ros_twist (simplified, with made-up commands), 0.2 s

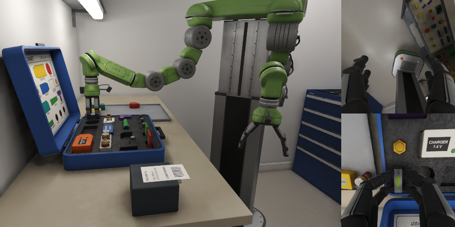R 488 -526 920, 0 0 -100, 70 72 -1, 12, tips 19 -14 146, 18 14 147, -18 14 146, -18 -14 146. L 370 229 905, 0 0 -100, 19 -98 0, 126, tips 18 74 147, 18 -74 147, -18 -74 147, -18 74 147. Base. Camera 1199 364 1225, -82 -52 -26, -54 84 3

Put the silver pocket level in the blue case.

right_twist: {linear: {x: 0.001, y: 0.000, z: -0.021}, angular: {x: 0.00, y: 0.00, z: 0.00}}
right_gripper: {position: 0.000}
right_thumb: {thumb_x: 0.000, thumb_y: 0.000, thumb_z: 0.000}
right_index: {index_x: 0.000, index_y: 0.000, index_z: 0.000}
right_middle: {middle_x: 0.000, middle_y: 0.000, middle_z: 0.000}
right_ring: {ring_x: 0.000, ring_y: 0.000, ring_z: 0.000}
left_twist: {linear: {x: 0.000, y: 0.000, z: 0.000}, angular: {x: 0.00, y: 0.00, z: 0.00}}
left_gripper: {position: 0.126}
left_thumb: {thumb_x: 0.000, thumb_y: 0.000, thumb_z: 0.000}
left_index: {index_x: 0.000, index_y: 0.000, index_z: 0.000}
left_middle: {middle_x: 0.000, middle_y: 0.000, middle_z: 0.000}
left_ring: {ring_x: 0.000, ring_y: 0.000, ring_z: 0.000}
cmd_vel: {linear: {x: 0.000, y: 0.000}, angular: {z: 0.00}}
